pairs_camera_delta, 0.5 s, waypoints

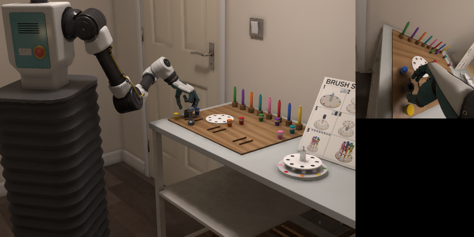R 42 -57 2118, 5 95 32, 100 -5 -2, 40, tips 15 19 124, 24 74 125, 6 75 125, -10 40 66, -21 39 60. Base. Camera 691, -3 -95 -32

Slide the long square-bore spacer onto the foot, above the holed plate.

position x=+0 y=+24 z=+8 grip=+1 thumb thumb_x=+0 thumb_y=+0 thumb_z=+0 index index_x=+0 index_y=+1 index_z=+0 middle middle_x=+0 middle_y=+0 middle_z=+0 ring ring_x=+0 ring_y=+0 ring_z=+1 little little_x=+0 little_y=+0 little_z=+0 | base forward=+0 left=+0 turn_left=+0.0
